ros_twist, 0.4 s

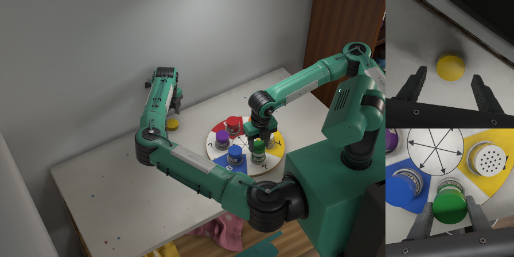R 449 68 86, 0 0 -100, 0 -100 0, 49. L 745 296 55, 0 -1 -100, 51 -86 1, 70. Base. Camera -598 686 1465, 65 -23 -73, -38 -92 -4

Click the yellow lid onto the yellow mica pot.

right_twist: {linear: {x: 0.000, y: 0.000, z: -0.058}, angular: {x: 0.00, y: 0.00, z: 0.00}}
right_gripper: {position: 0.038}
left_twist: {linear: {x: 0.001, y: -0.002, z: -0.084}, angular: {x: 0.00, y: 0.00, z: 0.00}}
left_gripper: {position: 0.070}
cmd_vel: {linear: {x: 0.000, y: 0.000}, angular: {z: 0.000}}
